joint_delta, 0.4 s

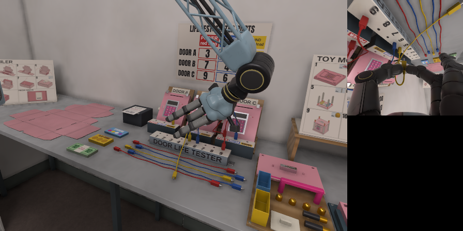R joints -49 63 -41 97 -91 -77 -53, 644 412 142, -24 63 -74, -96 -28 7, 5, tips 0 -17 158, 30 94 177, 0 11 160, -30 105 172. Torso joints 590. Base. Camera 375 -188 402, 27 90 -34, 96 -27 5

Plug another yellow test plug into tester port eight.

R595575526329462424504495t500516490i500499500m500476483r500502499 B500500500
